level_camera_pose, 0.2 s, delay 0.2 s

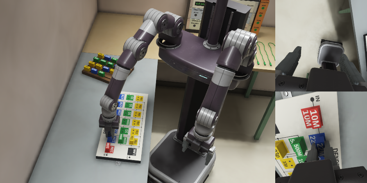R -88 1212 1001, 1 100 0, -100 1 10, 18. L 281 1018 748, 0 100 0, -80 0 60, 94. Base. Camera 1270, 3 67 74, 100 -4 0
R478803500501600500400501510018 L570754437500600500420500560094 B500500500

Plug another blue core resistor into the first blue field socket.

R478805500501600500400501510000
